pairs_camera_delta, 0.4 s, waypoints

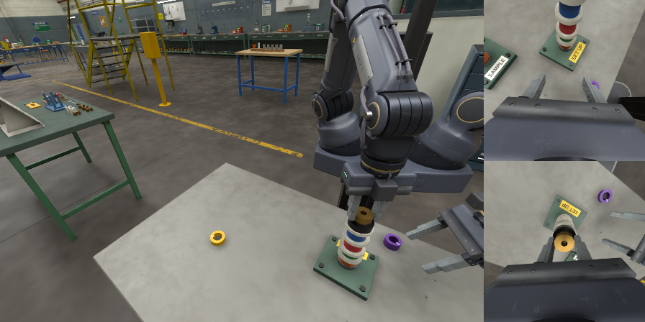R 261 113 468, 7 84 55, 100 -2 -9, 38. L 404 202 491, -60 58 55, 21 -55 81, 74. Base. Camera 561, -6 -83 -55

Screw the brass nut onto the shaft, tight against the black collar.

R: position x=+1 y=+0 z=+0 rotation rx=+2.8 ry=+35.2 rz=+23.1 grip=-6 | L: position x=+0 y=+0 z=+0 rotation rx=+0.0 ry=+0.0 rz=-0.1 | base forward=+0 left=+0 turn_left=+0.0
